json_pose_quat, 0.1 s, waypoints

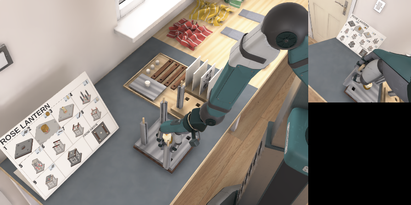R 121 -464 218, 22 -4 -98, -21 -98 0, 19, tips 15 28 125, 24 61 126, 6 63 126. Base. Camera 708 -307 1197, -60 -21 -77, -32 95 -1
{"arm": {"position": [0.121, -0.464, 0.218], "rotation": [0.011, 0.988, -0.106, 0.111], "gripper": 0.019, "thumb": [0.015, 0.028, 0.125], "index": [0.024, 0.061, 0.126], "middle": [0.006, 0.063, 0.126]}, "base": [0.000, 0.000, 0.000]}

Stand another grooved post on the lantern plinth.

{"arm": {"position": [0.064, -0.467, 0.193], "rotation": [0.014, 0.978, -0.172, 0.117], "gripper": 0.002, "thumb": [0.016, 0.035, 0.123], "index": [0.023, 0.058, 0.125], "middle": [0.006, 0.061, 0.125]}, "base": [0.001, 0.000, 0.000]}
